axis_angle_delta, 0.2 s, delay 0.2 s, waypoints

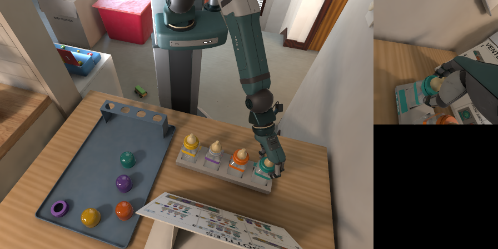R 695 212 129, 0 5 -100, 97 23 1, 48, tips 14 16 124, 21 79 126, 4 79 125. Base. Camera 1001 -118 812, -59 10 -80, 14 99 2

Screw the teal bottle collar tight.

position: 0.0 -0.2 0.0; rotation: 0.68 -0.03 -0.73 44.2; gripper: 3.3; thumb: 0.1 0.3 0.0; index: 0.0 -0.1 0.0; middle: 0.0 0.0 0.0
base: 0.0 0.0 0.0
